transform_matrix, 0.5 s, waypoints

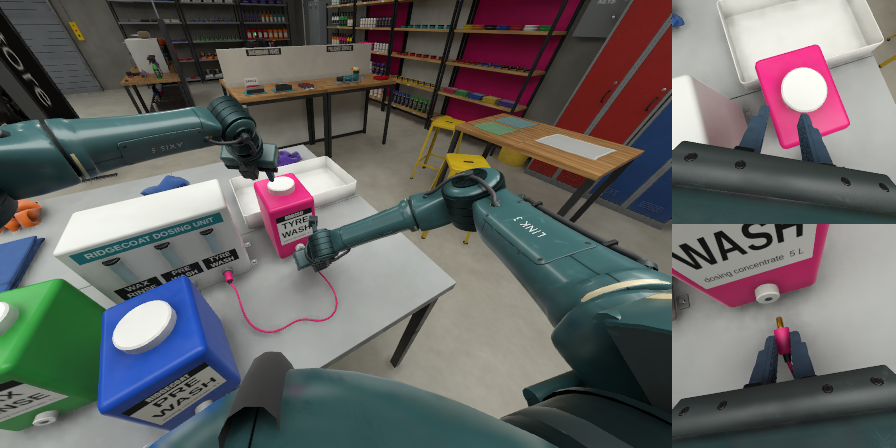R 557 -56 42, 53 12 -84, 22 -98 0, 17. L 658 33 292, 57 -7 -82, -25 -96 -9, 36. Base. Head -15 42. Camera 110 -21 587, 72 -19 -67, -25 -97 0
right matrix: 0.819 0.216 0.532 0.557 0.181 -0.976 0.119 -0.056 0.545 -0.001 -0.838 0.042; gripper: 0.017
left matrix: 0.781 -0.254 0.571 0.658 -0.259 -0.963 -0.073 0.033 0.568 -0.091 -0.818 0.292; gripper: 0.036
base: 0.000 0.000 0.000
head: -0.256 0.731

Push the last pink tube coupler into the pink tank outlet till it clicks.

right matrix: 0.819 0.219 0.531 0.557 0.182 -0.976 0.120 -0.056 0.544 -0.002 -0.839 0.042; gripper: 0.000
left matrix: 0.767 -0.345 0.542 0.716 -0.290 -0.939 -0.187 -0.015 0.573 -0.014 -0.819 0.272
